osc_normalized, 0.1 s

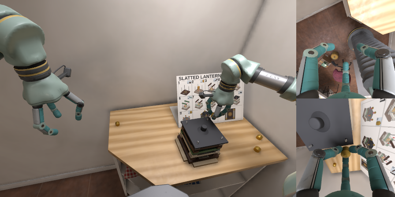R 402 -485 170, 0 0 -100, 64 -77 0, 19, tips 0 -17 146, 16 9 146, -15 9 146. L 451 108 316, 0 0 -100, 0 -100 0, 63, tips 0 40 147, 35 -20 147, -35 -20 147. Base. Camera 107 -33 607, 74 -29 -61, -36 -93 0

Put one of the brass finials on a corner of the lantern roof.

[0.004, 0.005, 0.003, -0.001, 0.002, 0.020, 0.93, 0.000, 0.000, 0.000, 0.000, 0.000, 0.000, 0.000, 0.000, 0.000, 0.000, 0.000, 0.000, 0.000, 0.000, 0.000, 0.10, 0.000, 0.000, 0.000, 0.000, 0.000, 0.000, 0.000, 0.000, 0.000, 0.000, 0.000, 0.000]
